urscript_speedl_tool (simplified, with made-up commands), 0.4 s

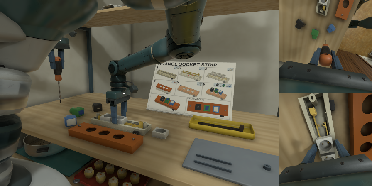R -83 247 674, 1 100 -1, -45 0 -89, 60. L -352 36 730, 1 100 -1, -40 0 -92, 33. Base. Camera 281, 0 20 98, 100 -1 0

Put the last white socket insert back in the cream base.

right: speedl(in_tool([0.001, 0.000, -0.026, 0.00, 0.00, 0.00]), a=5)
right: rq_move(112)
left: speedl(in_tool([0.000, 0.000, 0.000, 0.00, 0.00, 0.00]), a=5)
left: rq_move(255)
set_base([0.000, 0.000, 0.000])
